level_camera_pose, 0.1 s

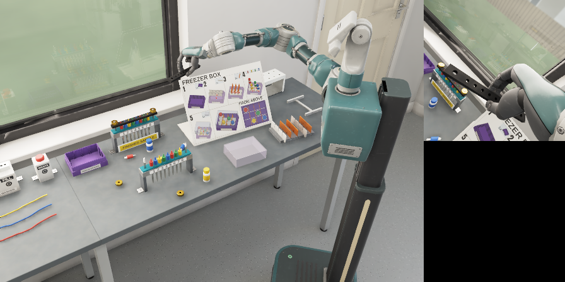R -104 801 1518, -32 94 9, -80 -33 51, 15, tips 15 31 124, 23 60 125, 6 60 125, -10 43 56, -22 42 51. Base. Camera 1163, 0 61 80, 100 -1 0
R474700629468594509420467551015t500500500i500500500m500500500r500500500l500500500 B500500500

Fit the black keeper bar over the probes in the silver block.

R470705617473596505425476561000t502520493i498489496m500489495r500499500
